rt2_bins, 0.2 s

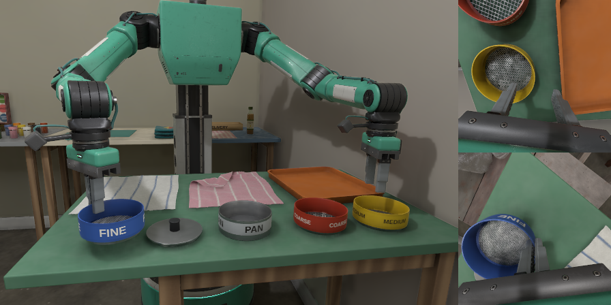R 727 -346 68, 0 -1 -100, -80 -60 1, 3. L 774 298 76, 0 1 -100, -92 39 0, 60. Base. Camera 1328 -256 297, -93 29 -21, 30 96 1

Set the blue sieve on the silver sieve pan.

0 128 156 143 128 128 128 255 128 128 128 128 128 128 117 128 128 128
